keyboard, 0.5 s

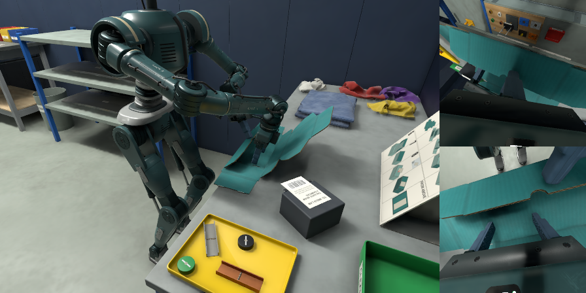R 145 524 832, -19 98 9, 44 0 90, 80. L 115 489 922, 39 71 -58, 59 30 75, 0. Base. Camera 1341, 0 50 86, 100 0 0

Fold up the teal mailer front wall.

L> a4 r4 w5
